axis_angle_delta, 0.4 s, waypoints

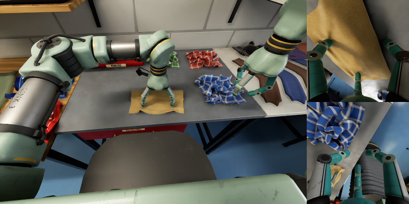R 368 -355 909, 0 0 -100, -100 7 0, 44, tips 0 -30 146, 26 15 147, -26 15 147. L 447 -55 798, -1 0 -100, 100 -6 -1, 132, tips 0 74 146, 64 -37 146, -64 -37 146. Base. Head -5 51. Camera 100 -8 1208, 62 -5 -78, -8 -100 0

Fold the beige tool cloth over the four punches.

right position: 0.0 0.0 0.0; thumb: 0.0 0.0 0.0; index: 0.0 0.0 0.0; middle: -0.1 0.0 0.0
left position: 0.0 0.0 -0.1; rotation: -0.38 -0.92 -0.03 0.1; gripper: 10.8; thumb: 0.0 -1.5 0.0; index: -1.1 0.6 0.0; middle: 1.1 0.6 0.0
base: 0.0 0.0 0.0
